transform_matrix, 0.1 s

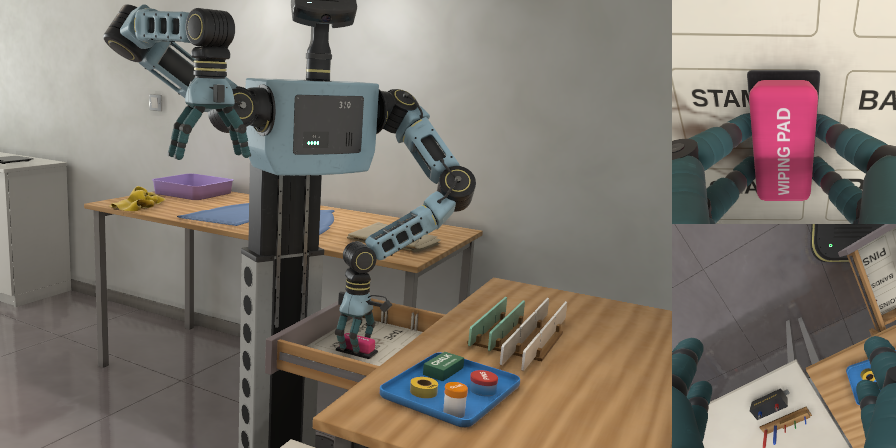R 358 -405 1253, 0 0 -100, 0 100 0, 112, tips 19 -66 131, 19 66 131, -19 66 131, -19 -66 131. L 243 23 751, 0 0 -100, 49 -87 0, 33, tips 19 24 130, 19 -25 131, -19 -25 131, -19 25 131. Base. Camera 1585 -885 1411, -83 52 -22, 52 85 5
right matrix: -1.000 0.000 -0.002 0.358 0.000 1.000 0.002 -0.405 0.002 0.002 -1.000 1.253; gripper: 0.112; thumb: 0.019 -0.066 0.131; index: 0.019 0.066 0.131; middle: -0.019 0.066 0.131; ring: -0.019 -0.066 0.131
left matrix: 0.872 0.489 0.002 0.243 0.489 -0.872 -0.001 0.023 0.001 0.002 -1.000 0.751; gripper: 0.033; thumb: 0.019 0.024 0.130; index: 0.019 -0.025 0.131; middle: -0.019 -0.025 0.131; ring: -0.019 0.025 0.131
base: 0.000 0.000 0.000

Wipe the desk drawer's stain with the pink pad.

right matrix: -1.000 0.000 -0.002 0.358 0.000 1.000 0.001 -0.405 0.002 0.001 -1.000 1.253
left matrix: 0.872 0.489 0.001 0.217 0.489 -0.872 -0.001 0.070 0.001 0.001 -1.000 0.749; gripper: 0.019; thumb: 0.019 0.002 0.122; index: 0.019 0.008 0.115; middle: -0.019 0.008 0.115; ring: -0.019 -0.007 0.116
